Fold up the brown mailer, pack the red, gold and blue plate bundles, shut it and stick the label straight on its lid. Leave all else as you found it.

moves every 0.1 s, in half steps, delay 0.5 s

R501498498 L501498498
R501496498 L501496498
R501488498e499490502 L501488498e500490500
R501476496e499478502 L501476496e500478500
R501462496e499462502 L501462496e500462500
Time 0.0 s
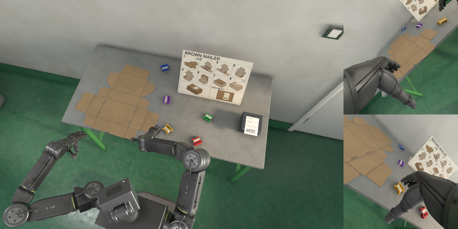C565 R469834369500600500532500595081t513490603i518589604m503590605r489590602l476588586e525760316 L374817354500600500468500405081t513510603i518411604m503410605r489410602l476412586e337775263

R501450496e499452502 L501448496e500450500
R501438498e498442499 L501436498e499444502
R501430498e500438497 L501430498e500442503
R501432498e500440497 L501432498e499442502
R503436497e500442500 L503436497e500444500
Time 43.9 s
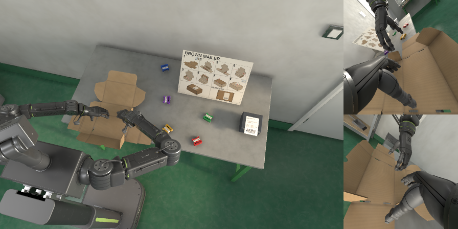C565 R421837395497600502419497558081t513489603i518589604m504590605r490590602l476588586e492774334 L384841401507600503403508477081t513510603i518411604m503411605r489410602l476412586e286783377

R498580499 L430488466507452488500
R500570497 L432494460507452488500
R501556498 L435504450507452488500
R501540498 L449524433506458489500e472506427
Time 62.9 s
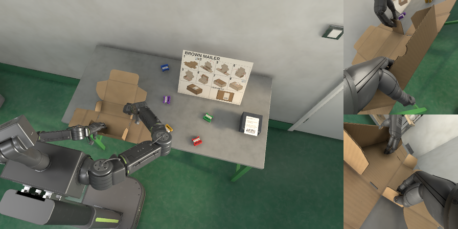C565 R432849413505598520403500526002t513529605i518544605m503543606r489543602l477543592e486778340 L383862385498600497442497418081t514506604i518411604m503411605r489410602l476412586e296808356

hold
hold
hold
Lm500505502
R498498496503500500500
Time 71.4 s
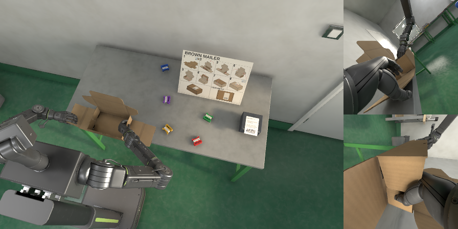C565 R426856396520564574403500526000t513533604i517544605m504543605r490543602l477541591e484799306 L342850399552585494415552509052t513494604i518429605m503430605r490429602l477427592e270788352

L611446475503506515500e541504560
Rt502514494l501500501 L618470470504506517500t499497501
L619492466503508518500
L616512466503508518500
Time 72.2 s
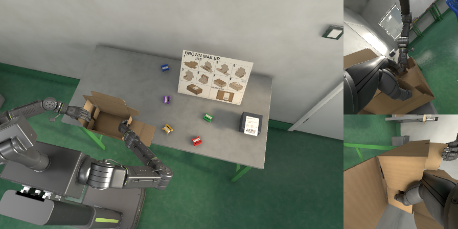C565 R426856396520564574403500526000t513533604i517545605m504543605r490542601l477541592e484799306 L373828392530595494407531518051t513493605i518429605m503430605r490429602l477427592e275781367

L529554490
L515532494502502504500t500493499
L505514497
Lt501497500
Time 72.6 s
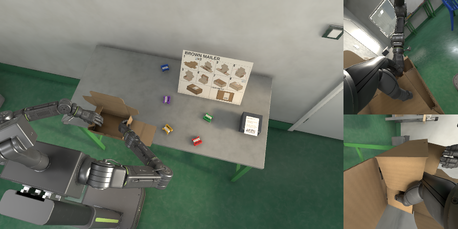C565 R427856396520564574403500526000t513533604i517545605m504543605r490543601l477541592e484799306 L387833388520598494405521522053t512495605i518429605m503430605r490429602l477427592e285786373

Lt501499500
Lt501500501
Rt503513495l501499499 L493490502500498497500t501501501
L472458508498496493500t501502501
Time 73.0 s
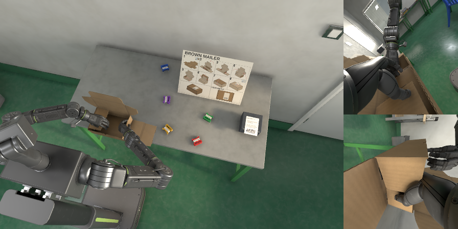C565 R427856396520564574403500526000t513533604i517544605m504543605r490543601l477542592e484799306 L391841387515599496404516523047t512489604i518429605m503430605r490429602l477427592e293791375

L448428519498494490500
L426410530497494485500t501504500
L410412537497492485500
L396430544497492482500t500503500
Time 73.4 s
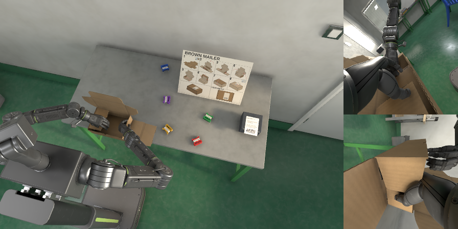C565 R427856396520564574403500526000t513533604i517544605m504543605r490543601l477542592e484799306 L391841387515599496404516523046t512488604i518429605m503430605r490429602l477427592e293791375

L386452551496490483500
L379470553496490483500t499500500
L373482556497490485500
L372494558499490486500
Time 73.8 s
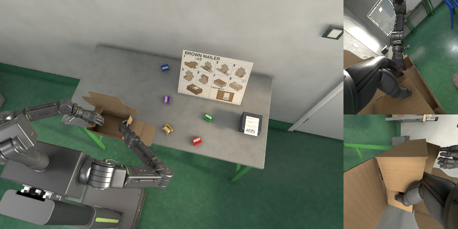C565 R427856396520564574403500526000t513533604i517544605m504543605r490543601l477542592e484799306 L382830390522597495405522520049t513491605i518429605m503430605r490429602l477427592e283785373

L373506556499492486500e458466460
L382522553499492486500e471480469
L399540547499494486500e488498480
L434564534499496486500
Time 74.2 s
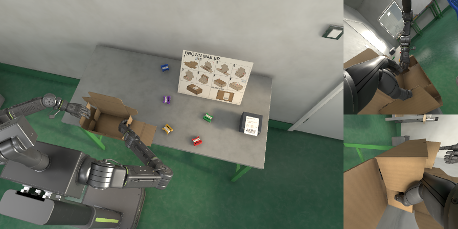C565 R426856396520564574403500526000t513533604i517544605m504543605r490543601l477542592e484799306 L366824397530595495406530515051t513493605i518429605m503430605r490429602l477427592e273778367

Rr500498499l500498499 L475582521500498487500
L519584505499500489500
L552572493500500490500
L572550484499502492500
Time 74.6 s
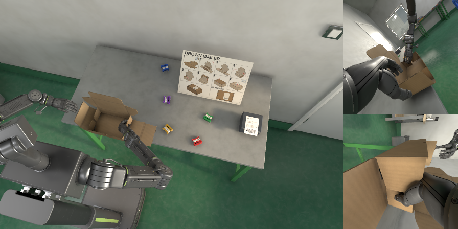C565 R426856396520564574403500526000t513533604i517544605m504543605r490543601l477542592e484799306 L347825406538592495408538511050t512492605i518429605m503430605r490429602l477427592e265773360

L581530481501504493500
L585516479499504494500
Rt502512496i500494497m499496498r501498499l501498499 L587510479499504494500e536530516
L587510479498506493500e539530519
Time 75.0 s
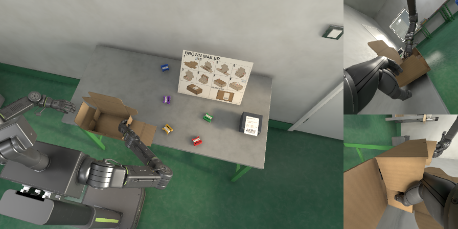C565 R426856396520565574403500526000t513533604i517544605m504543605r490543601l477541592e484799306 L343837410545589495411545509050t512492605i518429605m503430605r490429602l477427592e267779359

L587508479501508493500e542530521
Rm500497499l501499500 L587506479501510498500
L583504480502512507500
L568504483503512521500
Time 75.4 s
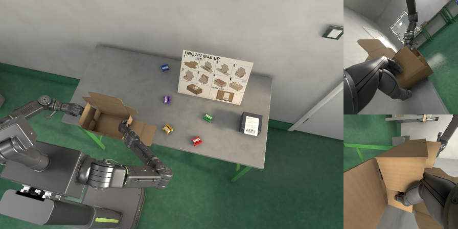C565 R426856396520565574403500526000t513533604i517544605m504543605r490543601l477541592e484799306 L357843407549587493414549511050t512492605i518430605m503430605r490429602l477427592e275788361

L551506485506510534500
L534510490510508542500m500498501
L522514492511506543500
L514522496511504540500
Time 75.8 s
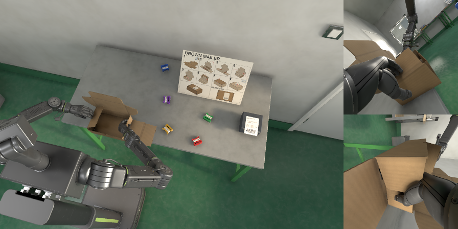C565 R426856396520565574403500526000t513533604i517544604m502543605r490542601l477542592e484799306 L371844404550586491415551515050t512492605i518430605m503430605r490429602l477427592e282792365

R503504500 L510532498509504536500
R503502500 L508538496509502533500
L507542498510502532500e531492528
R501500498 L508544496509502530500
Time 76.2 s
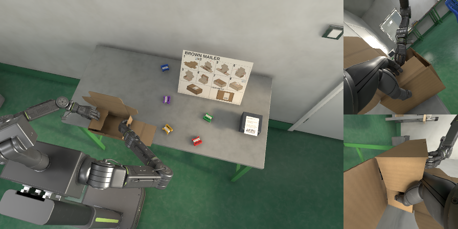C565 R427856396520564574403500526000t513533604i517544604m502543605r490542601l477542592e484799306 L377845402534593491409535521050t512492605i518429605m503430605r490429602l477427592e285790370

L507540498508502528500
L504526498506502521500
hold
L500504497m500501500
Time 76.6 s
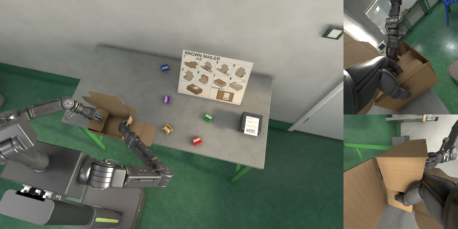C565 R427856396520564574403500526000t513533604i517544604m502543605r490542601l477542592e484799306 L378850402515599496404516524051t512492605i518429605m503428605r490429602l477427592e289788375

hold
Lm501502500
Li500501501
Lt500497500i500501500m500501500r500504500l500503500
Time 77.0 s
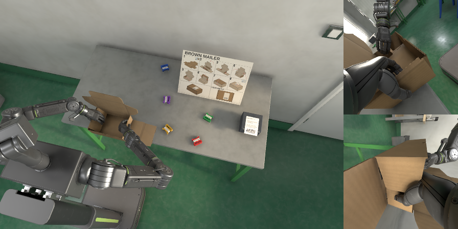C565 R427856396520564574403500526000t513533604i517544604m502543605r490543601l477542592e484799306 L378856402501600500403501525051t512492605i518429605m503428605r490429602l477427592e294787379

L494502498t500496500m499500500r500505500l500504500
L491502498499498502500t500496500i500499500r500505500
Ri500495498l501497499 L490502497t500496500r500501500l500503500
L490502497500498503500t500496500r500499500l500503500
L488502498t500496500l500503500
L488502498t500496500i500499500m501500500l500503500
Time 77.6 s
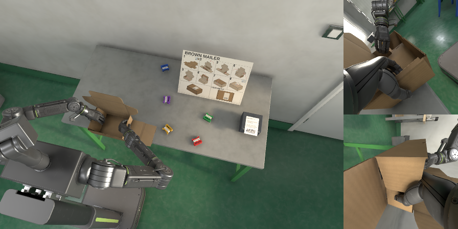C565 R427856396520564574403500526000t513533604i517544604m502543605r490543601l477542592e484799306 L378856402500600500403500525050t512492605i518429606m504429605r490430602l477428592e294787379

L487502497t500496500l500503500
L487502497500498503500t500496500l500503500
L487502497t500496500i500499500r500501500l500503500
L488502498t500496500r500501500l500504500
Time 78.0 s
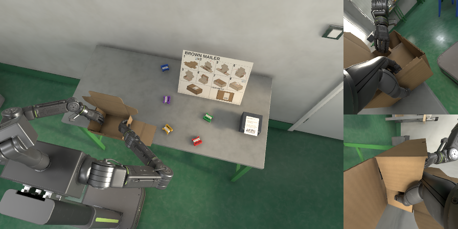C565 R427856396520564574403500526000t513533604i518544604m502543605r490543601l476541592e484799306 L377857401499600500403499525046t513487605i518428606m503428606r489431602l477433592e293787379

L488502498502498501500t500496500l500499500
L488502498t500496500i500499500
L490500500500498497500t500496500
L493500499499500492500t500496500r501500500l500499500
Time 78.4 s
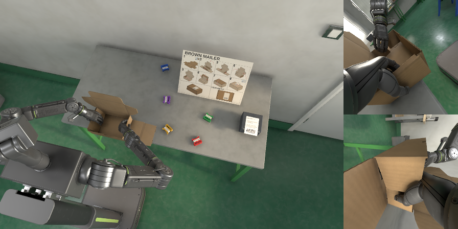C565 R427856396520564574403500526000t513532604i518544604m502543605r490543601l476541592e485799306 L375857401498600500403499524043t513483605i518427606m504427606r489430602l477436592e292787378

L494500501497500487500i500499500r500500499
Rt501512496i500496499m501496498r500497498l502498499 L494502501497500485500t500497500l500499500
L494502501496500483500t500496500
L494500501496500483500i500499500l500499500
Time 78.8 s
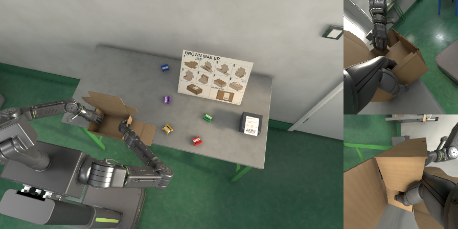C565 R427856396520564574403500526000t513532604i518544604m502543605r490543601l476541592e485799306 L373858401497600500403497523038t513478605i518426606m504428606r489430602l477435592e291786378

L494500501497500485500t500496500m500501500r500500501
L494500501496498486500t500498499i500501500r500501501l500497500
L496500499498498490500t501486494i500508500m500505499r500502500
Lt503475487i499516499m500509498r500504500l500499500
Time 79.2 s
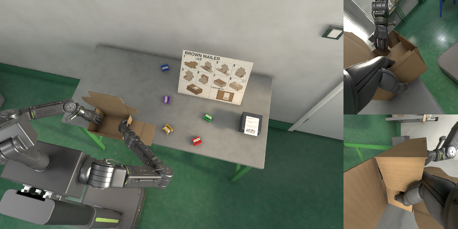C565 R427856396520564574403500526000t513532604i518544605m503543605r490543601l477542592e485799306 L373858401504600499403504523035t513474605i518425606m504427606r489429602l477433592e289787376

Lt504472484i499518498m500511498r501505500l500501500
Lt503477487r500505500l500502500
Lt503476487i500512498m500508499r500505499l500504501
Lt503475487r500505499l500505501
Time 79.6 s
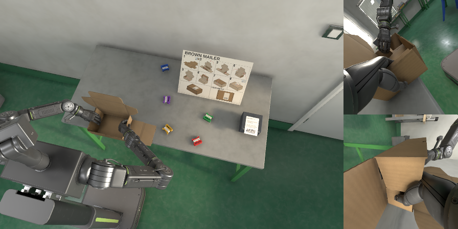C565 R427856396520564574403500526000t513532604i518544605m503543605r490543601l477542592e484799306 L372858401512599497404512523031t513470604i518425606m504427606r489428602l477430592e288789374

R501502498 Lt503474485i500511498m500506499r500505499
Lt504471482i500512497m500506499r500504500l500503500
Lt504471481r500504500
Lt504469480i500513496m500507498r500504500
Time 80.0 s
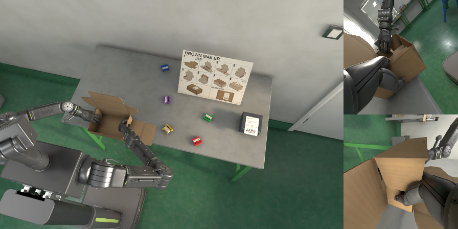C565 R427856396520564574403500526000t513532604i518544605m503543605r490542601l477541592e484799306 L372858401513599497404513523015t514462601i517436605m504435604r490433602l477430592e288789374

Li499513497r500504500l500504500
Rt502512496r500499499l502497499 Lt503470481r500504499
Lr500504499l500504500
Ll500504500
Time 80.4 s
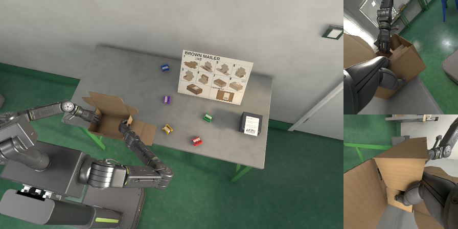C565 R427856396520564574403500526000t513532604i518544605m503543605r490542601l477541592e485799306 L372858401512599497404512524010t514461602i518438605m504438604r489438601l477432592e288789374

Lt504470480l500504500
Ll500504500
Lm500505499l500504500
hold
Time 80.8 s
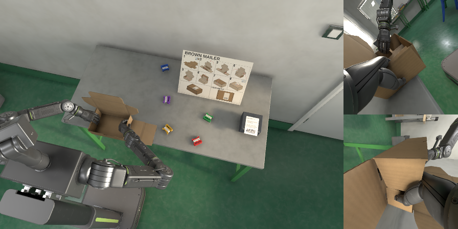C565 R427856396520564574403500526000t513532604i518544605m503543605r490543600l477541592e485799306 L372858401511599497404512524009t514460602i517440605m504439604r489439602l477435591e288789374

L501502498498498499500l500502500
L501508498500498503500i500512497
L503512500501496508500t503470480r501504499l500501501
L503516497503496513500t503471481m500506498
L503520497504496514500t503472481
L504524498503498515500r500504499l500503500
L504526498502498517500t505471479i500513496m500506498r500504500l500501500
L505526497502498517500l500502500
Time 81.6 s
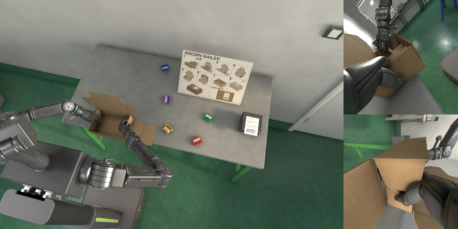C565 R427856396520564574403500526000t513532604i518544605m503543605r490543600l477541592e485799306 L372859402509600498403509525007t514459602i517440605m504439605r489440601l477437591e289788375

L504526495501498514500t504472480l500499500
Lr500502500
L504526495t504473481r500501500l500499500
Ll500501500
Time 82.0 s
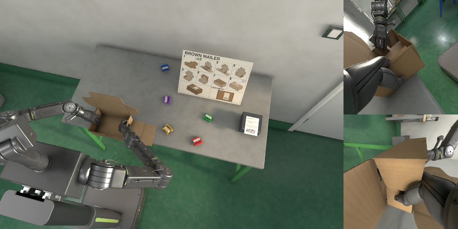C565 R427856396520564574403500526000t513532604i518544605m503543605r490543600l477541592e484799306 L372860402502600500403501524005t514458601i518441604m503440604r490440601l477438592e291788376

hold
L503526497499500504500
Ri499495498m501496498r501500500l501498499
Lr500502500l500499500
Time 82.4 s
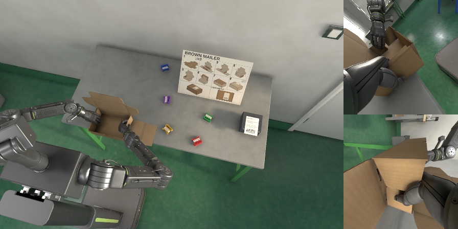C565 R427856396520564574403500526000t513532604i518544605m503543605r490542600l477541592e484799306 L372860402497600501403497523005t514458601i518441604m503440603r490440602l477437592e291787377

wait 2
L501520496498500499500
L501516496495500493500
L499512494495500491500
L499508494495500488500t504472480r500501500l500501500
L499504494494500485500
L499500494496500483500
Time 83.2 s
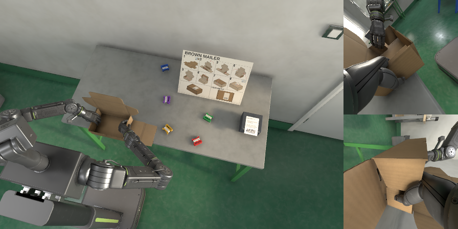C565 R427856396520564574403500526000t513532604i518544605m504543605r491543600l477541592e484799306 L372860402497600502403496523005t514458601i518441604m503440603r490440602l477438592e292788377

L498496493494500482500r500500499
L497492495494498482500i499512497r500499500
Rt503512495r499500500l502497498 Lr500500499
L497492497497496487500r500503500
